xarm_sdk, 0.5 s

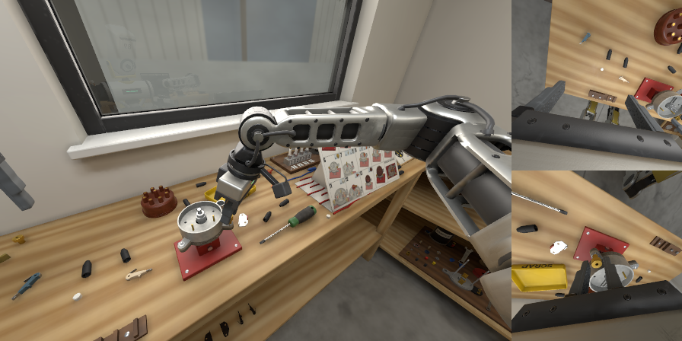R 416 -58 127, 10 29 -95, -79 60 10, 25. L 400 300 243, 0 -1 -100, 33 -94 1, 110. Base. Head -18 31. Camera 126 -28 413, 82 -26 -51, -31 -95 0
right.set_servo_cartesian([415.6, -58.0, 127.5, 174.2, 16.7, -129.0])
right.set_gripper_position(193)
left.set_servo_cartesian([399.8, 299.9, 243.0, 179.7, 0.1, 19.2])
left.set_gripper_position(848)
base.move(0.0, 0.0, 0.0)
head.move(-17.8, 30.9)

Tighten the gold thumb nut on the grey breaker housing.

right.set_servo_cartesian([415.6, -58.0, 127.4, 174.6, 17.0, -128.0])
right.set_gripper_position(123)
left.set_servo_cartesian([399.7, 300.2, 243.3, 179.7, 0.1, 19.2])
